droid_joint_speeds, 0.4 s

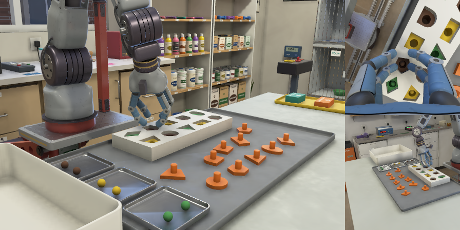R joints 6 13 130 22 50 -51, 649 36 65, -17 31 -94, 87 48 0, 22, tips 18 -19 147, 18 19 146, -18 19 146, -18 -19 146. Torso joints 356. Base. Camera 1270 -583 318, -64 72 -27, 74 67 1

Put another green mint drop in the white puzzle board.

[0.03, 0.01, -0.06, -0.02, 0.05, 0.00, 0.82, 0.000, 0.000, 0.000, 0.000, 0.000, 0.000, 0.000, 0.000, 0.000, 0.000, 0.000, 0.000, 0.000, 0.000, 0.000, 0.000]
